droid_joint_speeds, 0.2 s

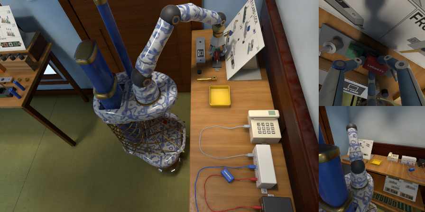R joints -41 38 -7 89 5 54 124, 475 306 37, 0 0 -100, -1 -100 0, 33, tips 0 -25 146, 21 12 146, -22 12 146. Torso joints 465. Base. Camera 362 -739 1097, -18 52 -84, 98 8 -16

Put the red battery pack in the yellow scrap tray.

[-0.01, -0.16, -0.02, -0.07, -0.02, 0.23, 0.01, 0.87, 0.000, 0.000, 0.000, 0.000, 0.000, 0.000, 0.000, 0.000, 0.000, 0.000, 0.000, 0.000, 0.00]
